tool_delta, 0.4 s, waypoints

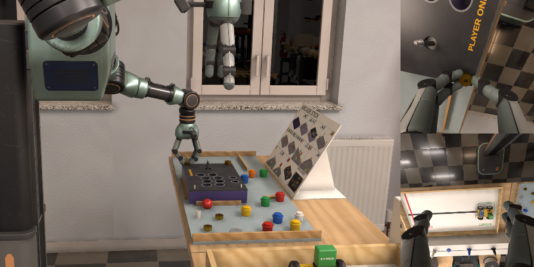R 40 115 924, 0 100 0, -12 0 99, 126, tips 0 -75 146, 12 74 147, -12 74 147. L -38 570 1941, 0 100 0, -95 0 -31, 13, tips 0 15 144, 12 -15 145, -12 -15 146. Base. Camera 649, 1 23 97, 100 -2 0

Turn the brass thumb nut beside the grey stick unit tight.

R500500500 L499499500500499611487t500483492i500513495m500514495 B500500500
